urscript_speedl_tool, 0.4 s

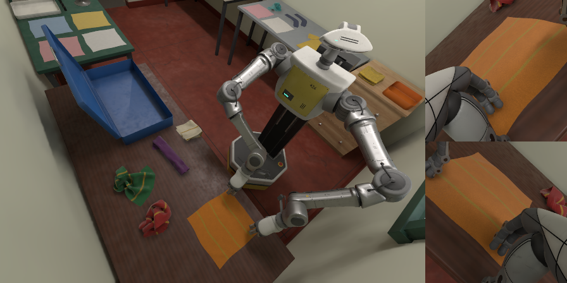R 259 965 329, 8 99 8, -71 11 -70, 41, tips 14 22 134, 25 80 135, 7 79 135, -11 43 71. L 361 967 144, 9 99 4, 92 -10 38, 41, tips 14 -22 134, 26 -80 136, 7 -79 135, -11 -44 72. Base. Camera 1776, 12 84 53, 99 -14 0

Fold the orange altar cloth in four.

speedl(in_tool([-0.020, 0.069, -0.005, -0.01, -0.03, -0.26]), a=5) # right
rq_move(153) # right
set_thumb([0.000, 0.000, 0.000]) # right
set_index([0.000, 0.000, 0.000]) # right
set_middle([0.000, 0.000, 0.000]) # right
set_ring([0.000, 0.000, 0.000]) # right
speedl(in_tool([-0.005, -0.006, 0.001, -0.01, -0.01, -0.05]), a=5) # left
rq_move(153) # left
set_thumb([0.000, 0.000, 0.000]) # left
set_index([0.000, 0.000, 0.000]) # left
set_middle([0.000, 0.000, 0.000]) # left
set_ring([0.000, 0.000, 0.000]) # left
set_base([0.000, 0.000, 0.000])
